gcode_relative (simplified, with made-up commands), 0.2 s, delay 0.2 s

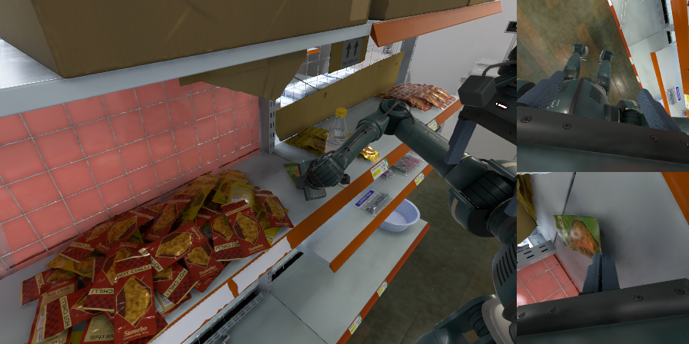R 434 -467 20, 13 -70 -70, -14 69 -71, 2. L 283 -57 322, 0 0 -100, 0 -100 0, 110. Camera 617 241 550, -6 -83 -55, -100 8 -1

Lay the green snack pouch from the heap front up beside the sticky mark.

T1 G91 G1 X2.3 Y0.1 Z0.0 A0.0 B0.0 C3.0 S3.9
